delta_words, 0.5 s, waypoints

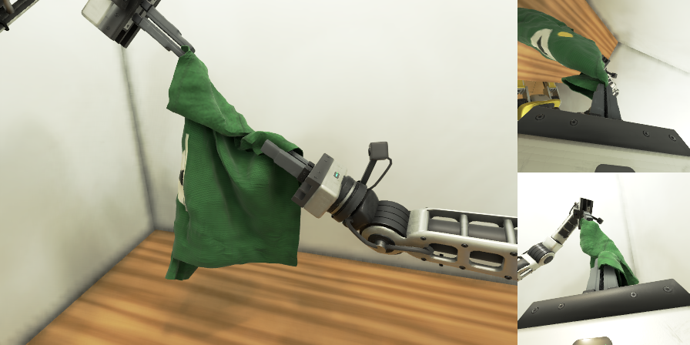R 20 97 372, -80 -48 36, 43 -4 90, 3. L -111 -47 391, 75 65 -5, 65 -74 15, 2. Base. Head 11 21. Camera 1303, 0 35 94, 100 0 0

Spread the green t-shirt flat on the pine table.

R right 25 up 41 near 6 tipnear 1 cw 11 tipright 17 open 3 L right 2 down 41 away 18 tipaway 7 cw 2 close 1 B500500500
